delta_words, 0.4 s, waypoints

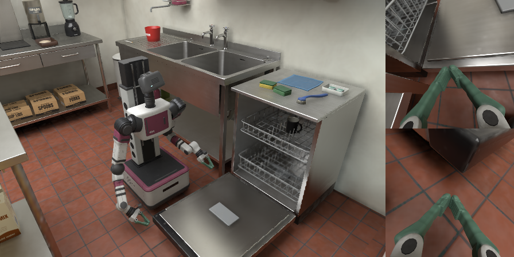R -339 1439 1215, 77 61 -18, -23 1 -97, 0. L 112 1285 1605, 65 60 -47, -60 3 -80, 0. Camera 1507, -1 51 86, 100 2 0

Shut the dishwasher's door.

R down 11 L down 12 tipaway 0 open 1
